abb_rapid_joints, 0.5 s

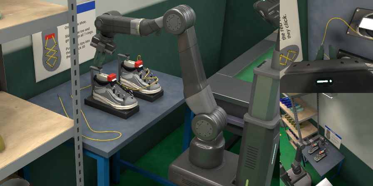R joints -4 29 64 3 67 77, 658 -8 144, 32 7 -94, -90 -28 -33, 16. Torso joints 302. Base. Camera -530 1361 859, 51 -74 -44, -82 -58 3
MoveAbsJ [-4.4,29.2,64.4,3.1,67.5,76.7], vmax, fine, tool0;
g_MoveTo 15.7;
Set_torso [301.5];
Set_base [0.0,0.0,0.0];

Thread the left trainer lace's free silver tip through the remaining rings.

MoveAbsJ [-8.3,48.7,43.9,-0.1,86.0,106.4], vmax, fine, tool0;
Set_base [0.1,0.0,0.0];
